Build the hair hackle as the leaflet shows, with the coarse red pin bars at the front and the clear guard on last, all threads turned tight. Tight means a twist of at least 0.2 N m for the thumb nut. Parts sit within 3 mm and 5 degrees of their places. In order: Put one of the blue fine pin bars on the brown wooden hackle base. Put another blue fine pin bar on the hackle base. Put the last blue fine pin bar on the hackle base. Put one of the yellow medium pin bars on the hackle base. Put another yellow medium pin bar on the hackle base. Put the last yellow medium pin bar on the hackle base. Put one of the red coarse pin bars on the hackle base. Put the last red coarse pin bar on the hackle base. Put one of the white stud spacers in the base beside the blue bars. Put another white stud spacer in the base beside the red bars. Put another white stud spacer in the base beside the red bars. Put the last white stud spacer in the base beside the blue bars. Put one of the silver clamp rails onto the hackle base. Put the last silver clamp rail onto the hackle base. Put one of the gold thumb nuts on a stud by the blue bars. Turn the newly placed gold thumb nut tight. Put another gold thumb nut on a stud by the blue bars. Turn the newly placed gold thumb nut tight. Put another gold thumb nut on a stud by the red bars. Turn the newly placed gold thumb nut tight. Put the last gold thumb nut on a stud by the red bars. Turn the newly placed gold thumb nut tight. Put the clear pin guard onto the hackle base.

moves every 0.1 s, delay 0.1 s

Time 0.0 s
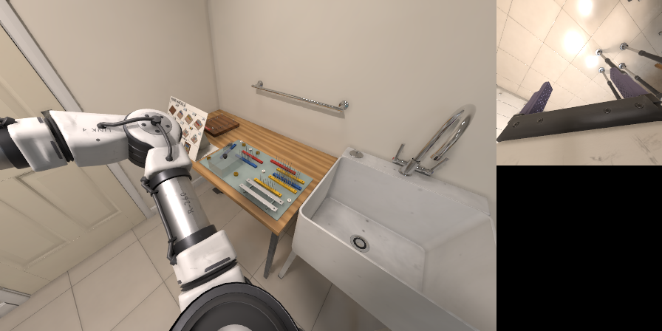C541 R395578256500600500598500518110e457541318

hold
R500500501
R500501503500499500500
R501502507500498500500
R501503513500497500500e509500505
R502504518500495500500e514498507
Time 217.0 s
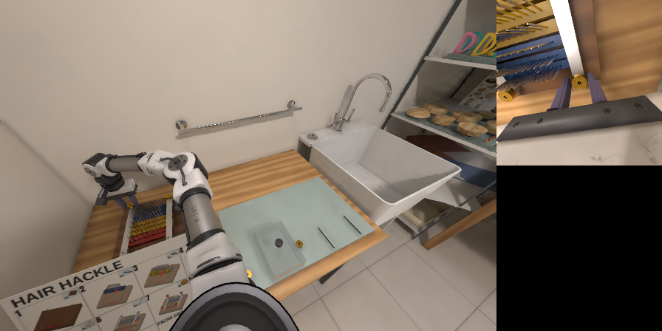C541 R377650355500600500406500466032e461574329

R500500500500500501468
hold
hold
hold
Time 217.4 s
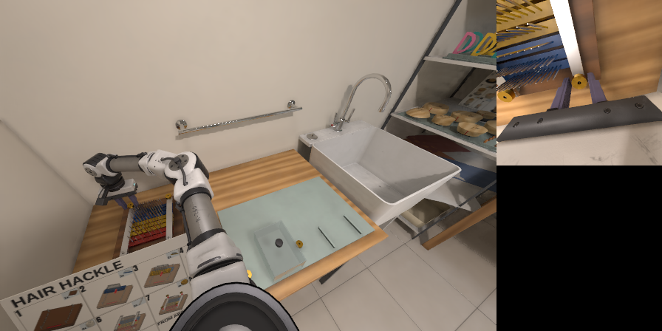C541 R377650355500600500406500466032e462574329

hold
hold
R500500500500504500500
R500500500500524500500
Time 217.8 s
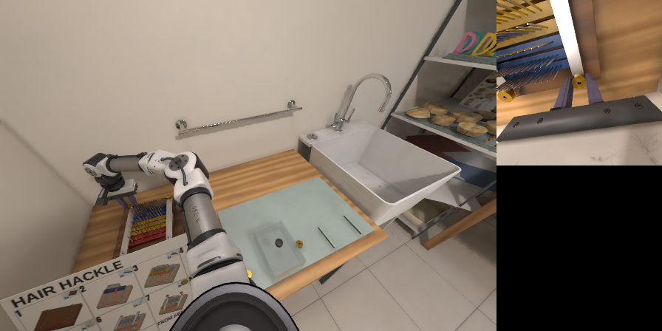C541 R377650355500600500406500466024e462574329

R500500500500546500500e499497500
R500500500500559500500
R500500500500561500500e499493499
R500500500499561500500
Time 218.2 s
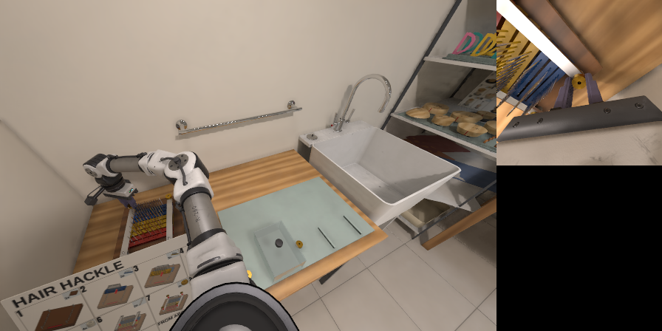C541 R377650355500600500404499528024e462574330

R500500500499561500500e497495499
R500500500499562500500
R500500500499562500500e497495499
R500500500499562500500
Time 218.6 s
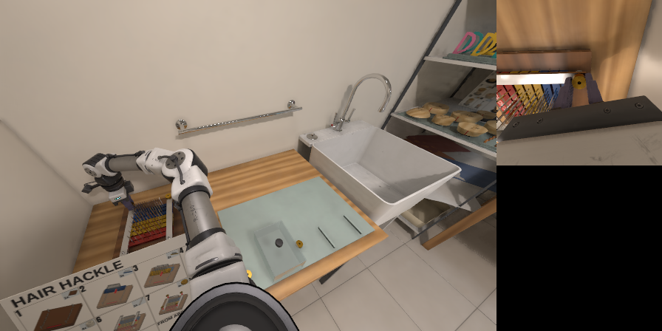C541 R377650356500600501457499590024e461572329

R500500500499561500500e498493498
R500500500499561500500
R500500500499562500500e497494498
R500500500499562500500
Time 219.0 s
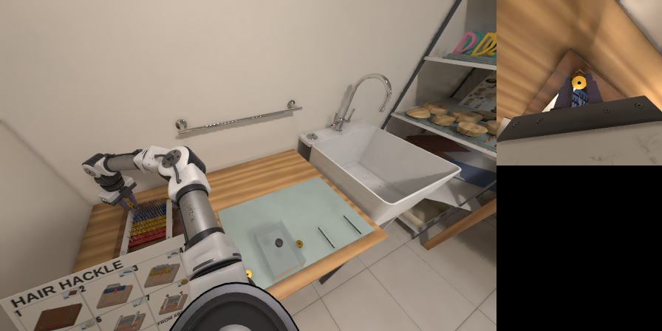C541 R377650356500600501539499592024e460569328

R500500499499562500500e498494498
R500500499499561501500e498494499
R500500499499561501500e498492498
R500500499499561501500
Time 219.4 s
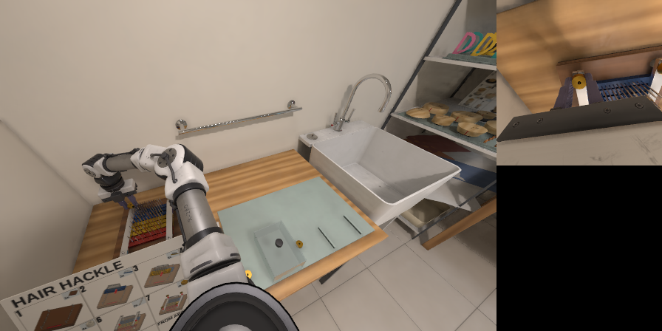C541 R377650356500600501595499531024e459567328

R500501499499562501500e498493498
R500501499499562501500
R500501499499562501500e497493498
R500501499499561501500
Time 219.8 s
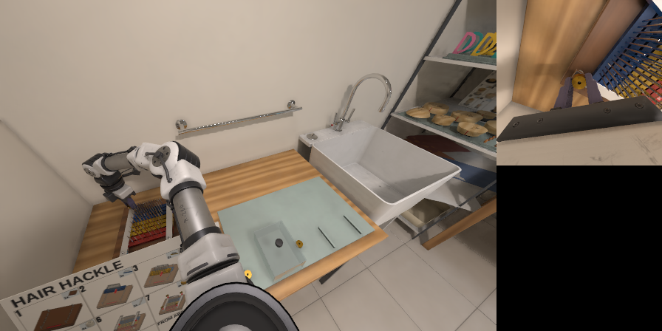C541 R377650356500600501586500448024e458564327

R500501499499561501500e496491497
R500501499499561500500
R500501499500558500500
R500501499500538500500
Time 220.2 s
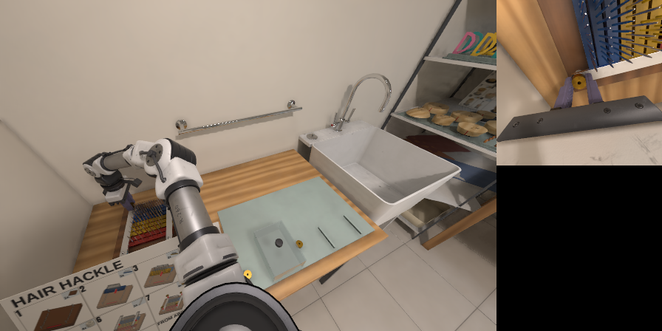C541 R377650356500600500518500402024e457561325

R500501499499516500500e498497498
hold
hold
hold
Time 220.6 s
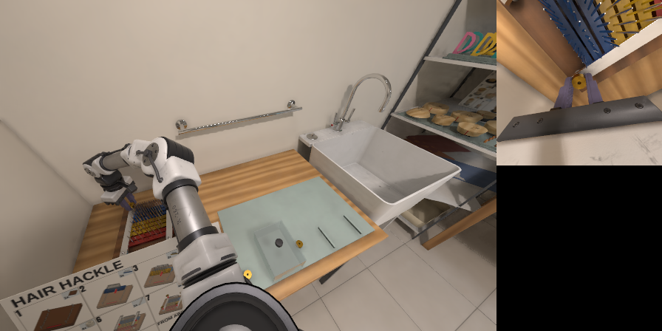C541 R377650356500600500494500400024e456560324

R500501499500499500510
R500501499500499500507
hold
hold
R500499501500488500500
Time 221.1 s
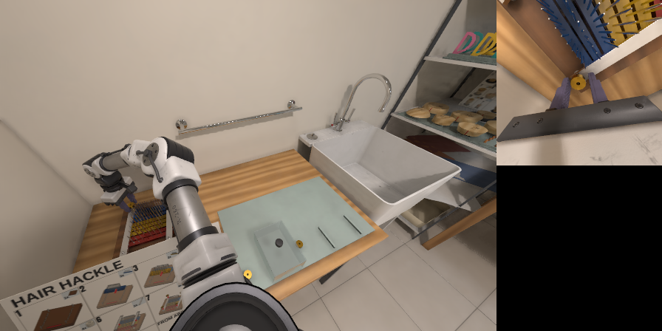C541 R377650355500600500495500400034e456560324

R500499501500465500500
R500500501500447500500e504506503
R500501500500440500500
R500500500500439500500
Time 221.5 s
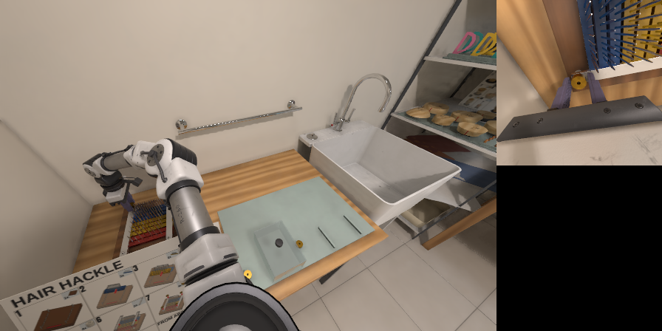C541 R377650355500600500544500410031e457562325

R500500500500439500500e504507503
R500500501500439500500
R500499500500439501500
R500500500500439501500e504506503
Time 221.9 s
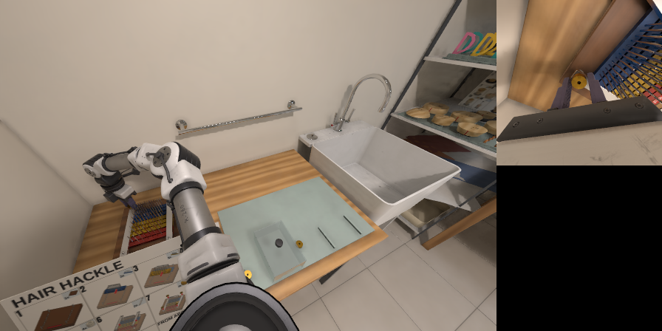C541 R377650356500600500596500474031e458565327

R500500500501439500500
R499500500501439500500
R500500500500439500500e503508502
R501501501500439500500
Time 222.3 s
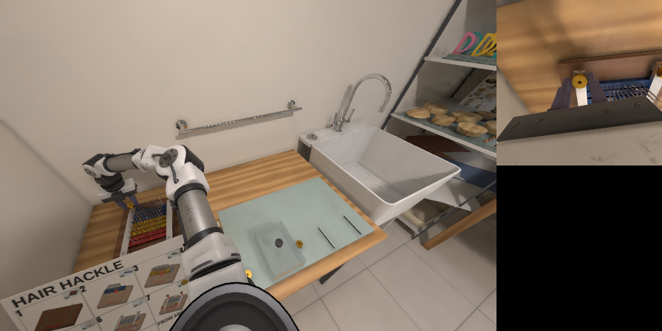C541 R377650355500600500584500555031e460568328

R500500500501439500500e501503501
R500500500501439500500
R500500500500439500500e501502500
R501501500500439500500
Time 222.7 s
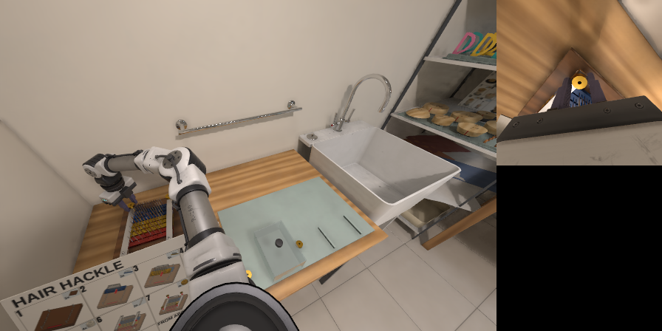C541 R377650356500600500515500599031e461570329

R500500500500438500500
R500500500501438500500e502504501
R499500500501439500500
R500500500501439500500e500504501
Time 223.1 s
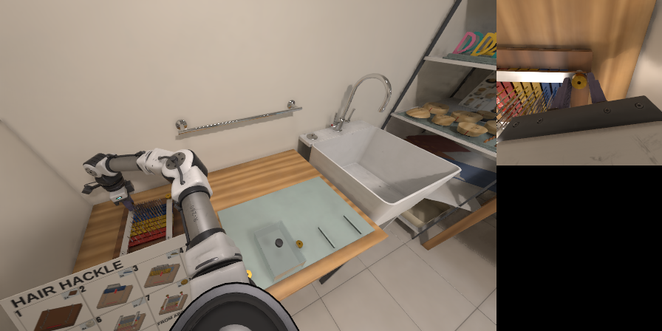C541 R377650356500600500435500576031e461572329

R500500500500439500500
R500500500500439500500e501502500
R500500500500439500500
R500499500500439500500e502502500
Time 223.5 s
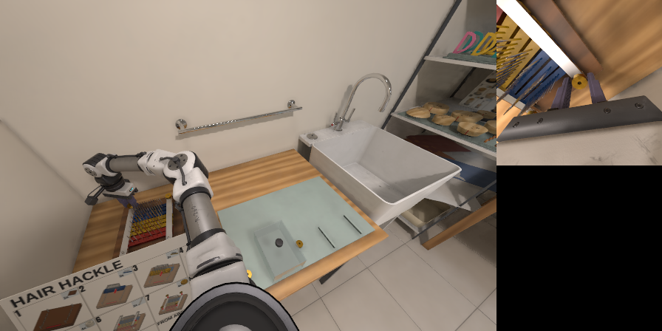C541 R377649355500600500400500502031e462573329

R500500500500439500500
R500500500501452501500
R500502500500474500500e500502500
hold
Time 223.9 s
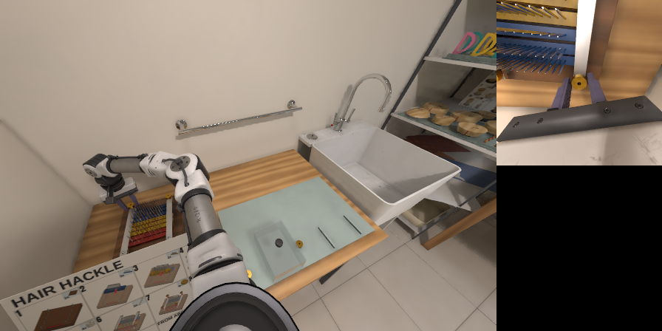C541 R377650355500600500424500435031e462576330

hold
hold
R500500500500500501469
R500499500
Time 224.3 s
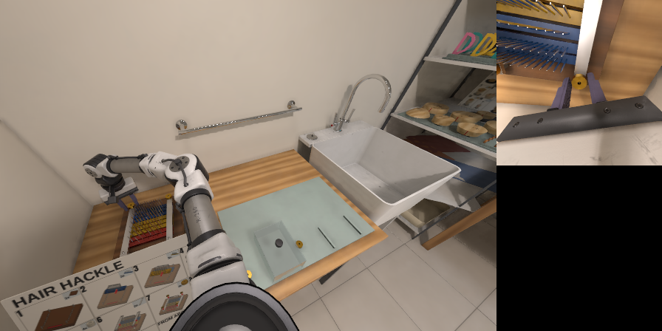C541 R377651355500600500426500433031e462576329

R500499500500500500500
hold
hold
hold
R500500500500504500500
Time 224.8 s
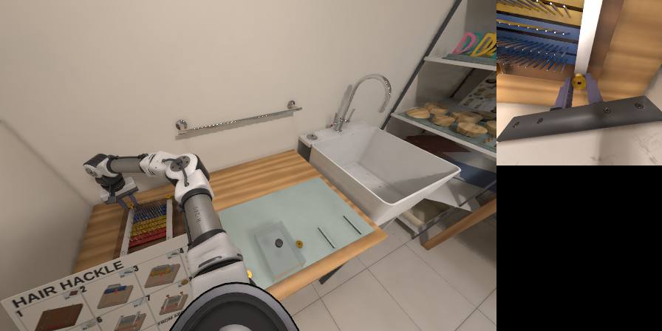C541 R377650355500600500426500433024e462576330

R500500500500524500500
R500500500500545500500e498497500
R500500500500558500500
R500500500500561500500e499493499
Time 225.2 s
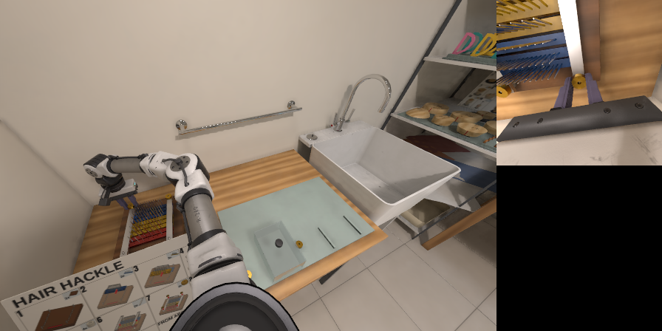C541 R377651355500600500403500478024e462575330

R500500500499561500500
R500500500499561500500e499496499
R500500500499561500500
R500500500499561500500e497495499
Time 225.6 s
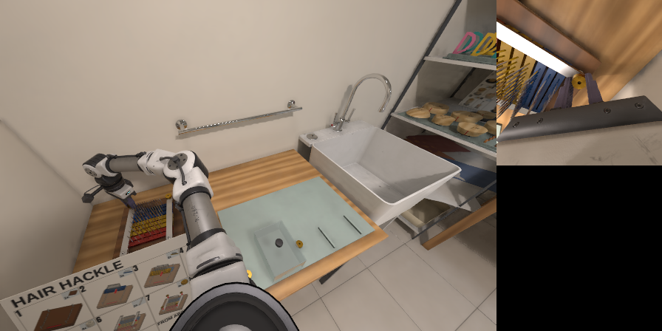C541 R377650355500600501413499549024e462573329

R500500500499561500500
R500500500499561500500e498492498
R500500500499562500500
R500500500499562500500
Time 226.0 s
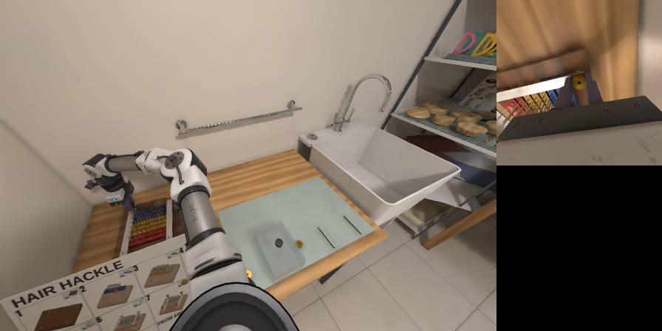C541 R377650356500600501479499598024e461571329

R500500500499561500500e498496499
R500500499499561500500
R500500499499561500500e499494498
R500500499499561501500e498494499
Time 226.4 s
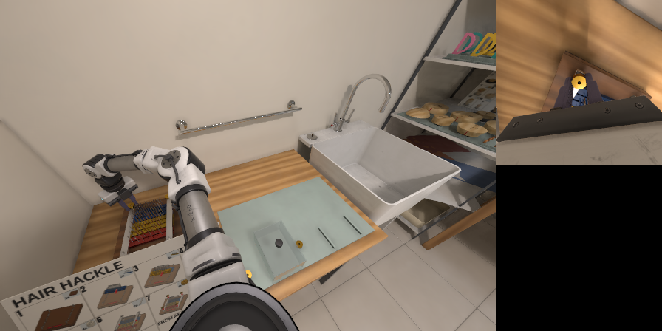C541 R377650356500600501568499574024e460569328

R500500499499561501500
R500500499499561501500e498494499
R500500499499561501500e498492498
R500501499499561501500
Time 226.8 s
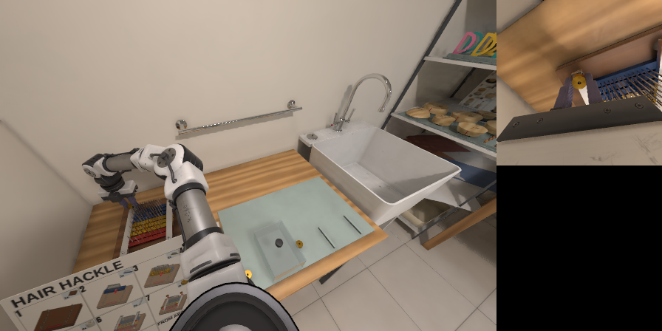C541 R377650356500600501600499509024e459567327

R500501499499561501500e498493498
R500501499499561501500
R500501499499561501500e497492498
R500501499499561500500
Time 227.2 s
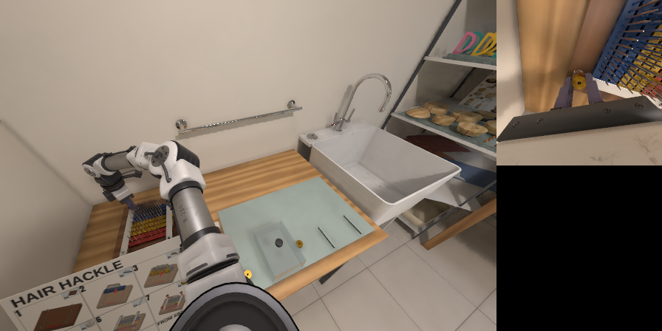C541 R377650356500600500565500424024e458563326

R500501499499561500500e496492496
R500501499499557500500
R500501499500538500500
hold
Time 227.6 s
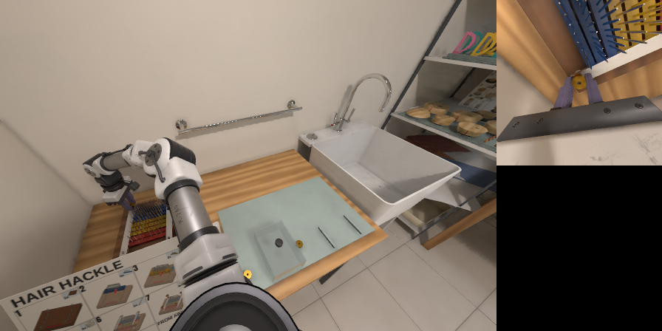C541 R377650356500600501501501400024e456561325

R500501499499503500500
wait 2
R500501499500500500510
R500501499500500500507
hold
R500501499499499500500
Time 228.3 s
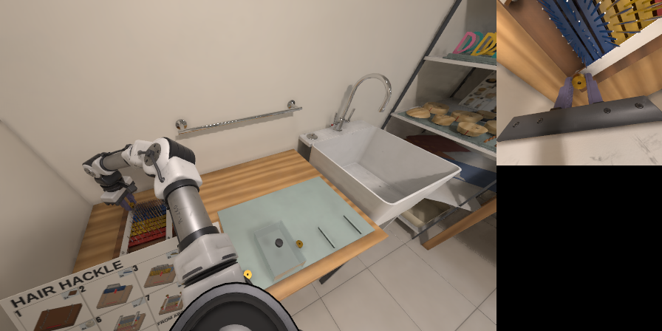C541 R377650356500600501494501400024e456560325

hold
hold
R500499501500487500500
R500499501501465500500e502503502
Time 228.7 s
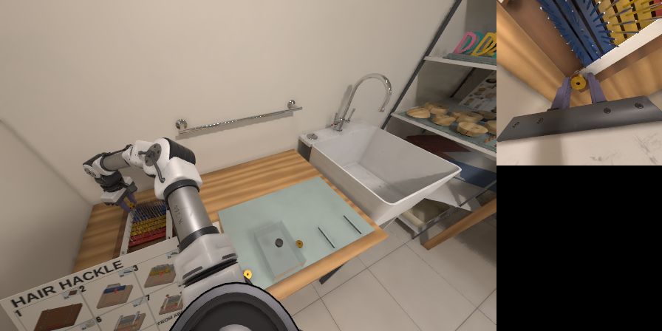C541 R377650355500600500495500400031e456561325

R500500501501447500500e503503502
R500500500500440500500
R500500500500439500500e504509504
R500500500500439501500e504507504
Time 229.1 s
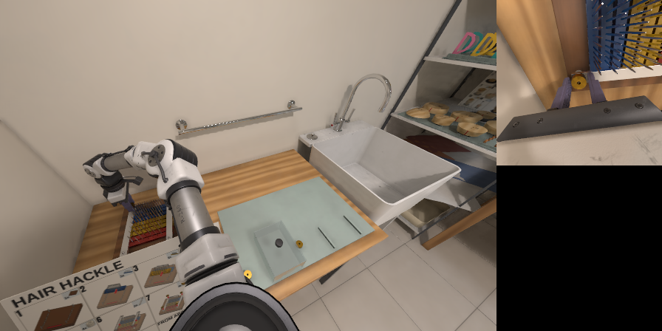C541 R377650356500600500553500416031e457563326

R500500500500439500500
R500500500500439500500e503507502
R500501500500439500500
R500500500501439500500e503505502
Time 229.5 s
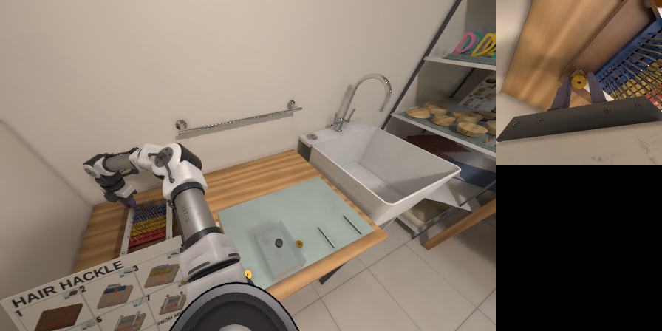C541 R377650355500600500599500484031e459566327

R500500500501439500500
R500500500500439500500e503505501
R500501500500439500500
R500499501500439500500e503505501
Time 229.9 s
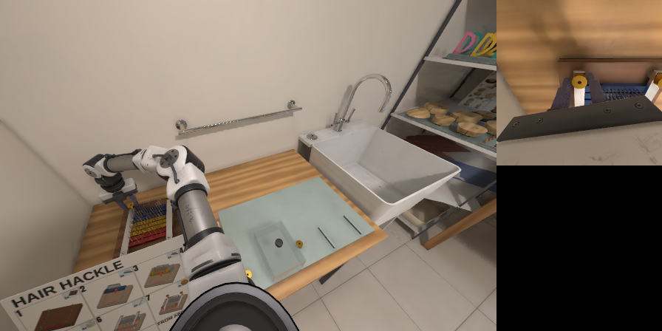C541 R377650355500600500578500563031e460569328

R500499500500439500500
R500500500501439500500e502503501
R500501500501439500500
R500500500501439500500e500503501
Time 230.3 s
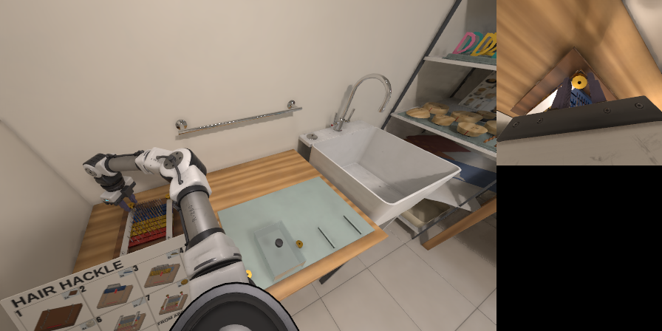C541 R377650355500600500504500600031e461571329

R500500500500439500500
R500500500500438500500e501502500
R500501500500439500500
R500500500501439500500
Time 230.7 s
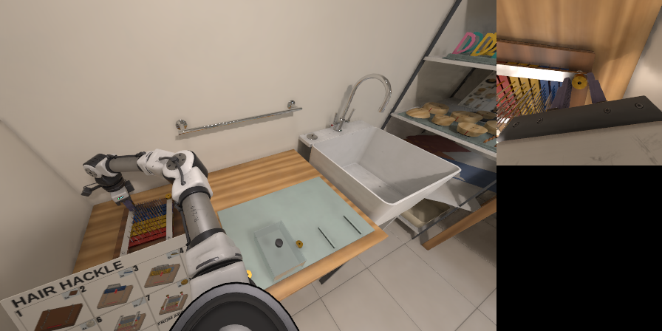C541 R377650355500600500428500569031e461573329

R500500500500439500500e501505501
R500500500500439500500
R500499500500439501500e501501501
R501502500501439500500
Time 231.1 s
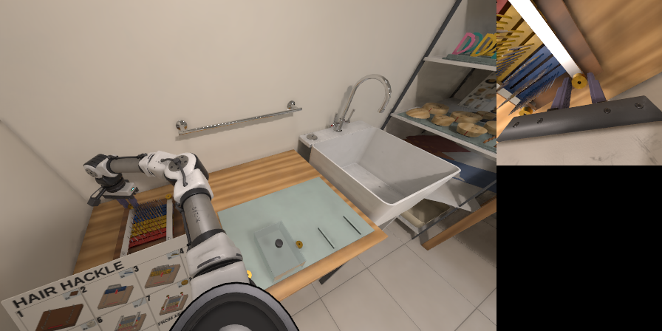C541 R377651355500600500400500492031e462576329

R500499501501451500500
R500500500500474500500
hold
hold
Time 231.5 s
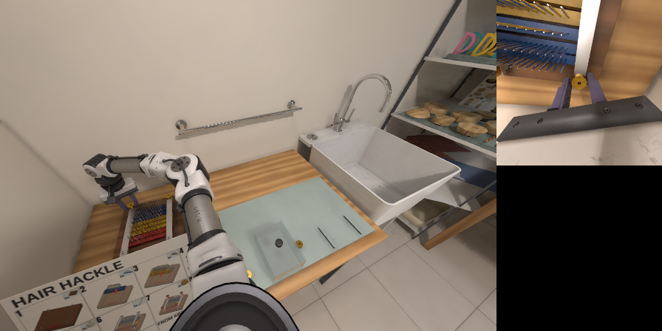C541 R377651355500600500426500433031e462577330

R500500500500500500500
hold
hold
R500500500500500500469
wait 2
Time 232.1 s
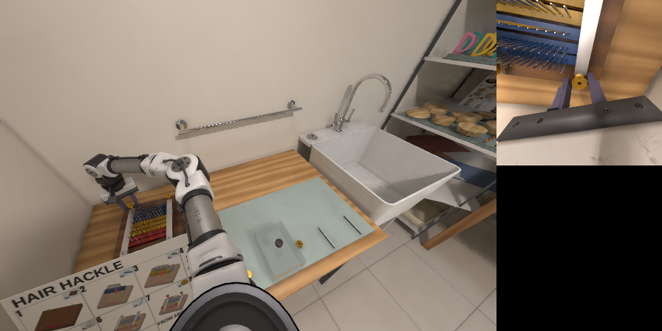C541 R377651355500600500426500433031e462577330

hold
R500500500500504500500e500495499
R500500500500524500500e499495500
R500500500500545500500
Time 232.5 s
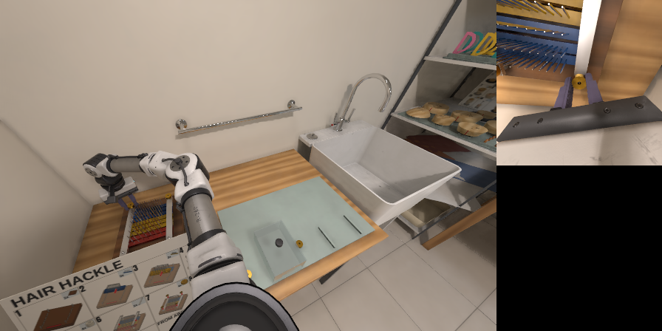C541 R377649355500600500423500436024e462575330

R500500500500558500500e499497500
R500500500500561500500
R500500500499561500500e499494499
R500500500499561500500
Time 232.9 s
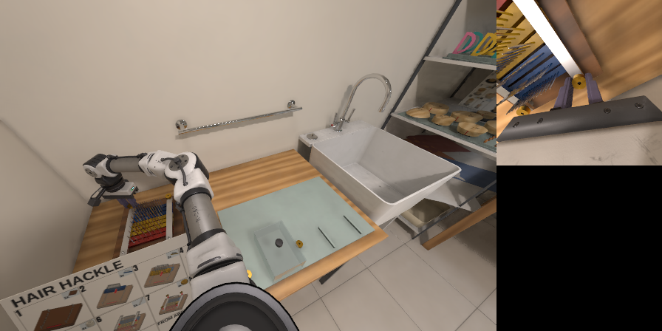C541 R377650355500600501400500509024e462574329

R500500500499561500500e498495499
R500500500499562500500
R500500500499562500500e499495499
R500500500499561500500
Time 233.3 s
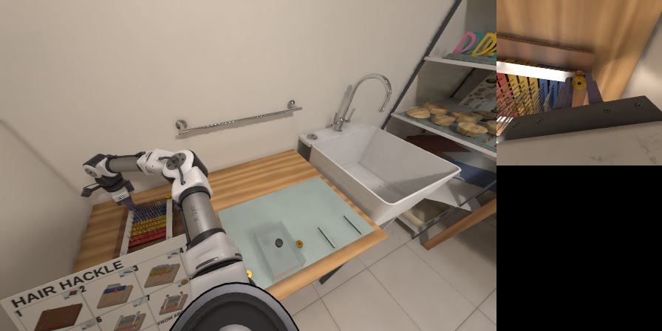C541 R377650355500600500441499581024e461573329

R501500500499561500500e499494499
R500500500499561500500
R501500500499561500500e498494499
R500500499499561500500
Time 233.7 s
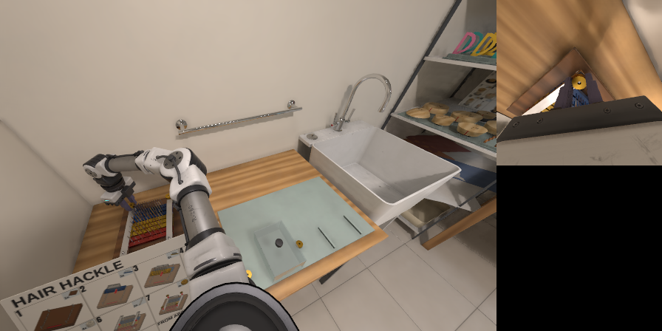C541 R377650356500600501521499598024e461571329

R501500499499561500500e498492498
R500500499499561500500
R500500499498561500500e498493497
R500500499498561501500
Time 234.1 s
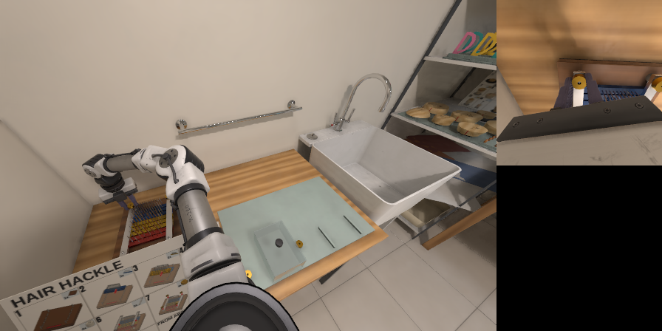C541 R377650356500600501587499549024e460568328

R500500499499561501500
R500500499499562500500e498492497
R500500499499562500500
R500500499499561500500
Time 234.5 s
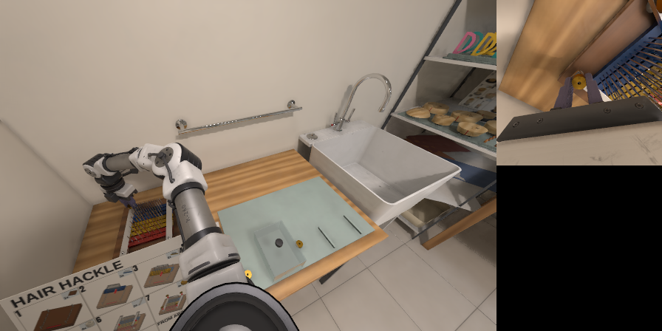C541 R377650356500600501590500457024e458565327

R500500499499561500500e498493497
R500500499499561500500
R500500499499561500500e496491496
R499500499499557500500
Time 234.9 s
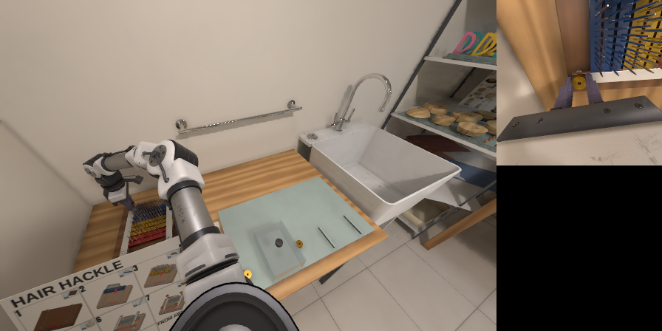C541 R377650356500600500528500404024e457562326

R499500499500538500500
hold
hold
hold
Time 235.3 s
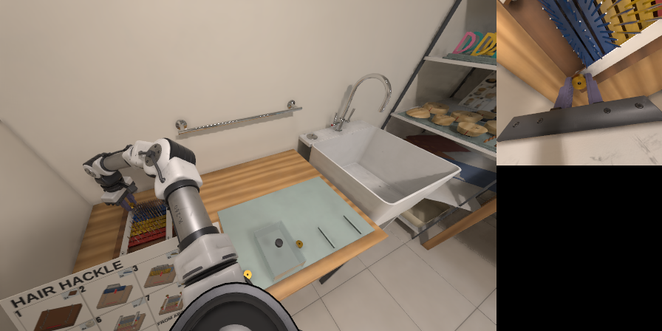C541 R377650356500600501495501400024e456561325

R500500499500500500510
R500500499500500500507
hold
hold
R500500501500487500500
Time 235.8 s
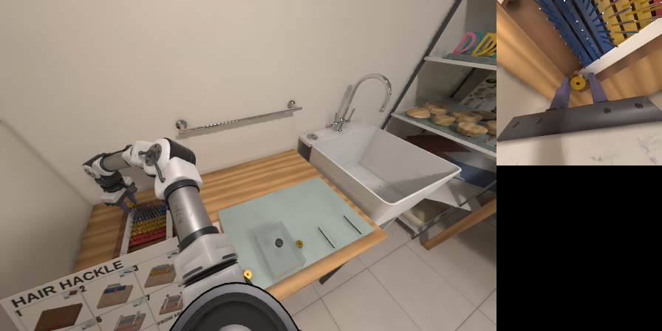C541 R377650355500600500494500400034e456561325

R500500501500464500500e502504502
R500500501500446500500
R500500500500440500500e504507503
R500500500500439500500
